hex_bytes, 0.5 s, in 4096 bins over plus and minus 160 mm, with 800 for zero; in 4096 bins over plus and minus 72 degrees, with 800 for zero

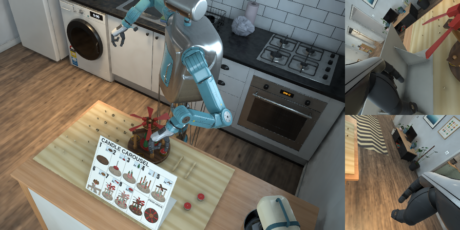R -267 1063 1678, 0 100 1, -98 1 -22, 10, tips 15 29 125, 15 65 125, 7 44 74. L 21 1131 893, 5 98 -21, 97 0 24, 34, tips 15 -13 124, 15 -81 125, 6 -44 74. Base. Camera 2264, 5 70 71, 100 -8 0

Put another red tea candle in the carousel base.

800800800800800800E548008008008008008008008008004ECC56BF17B77A66E6A37800800800800800800800800800800800800
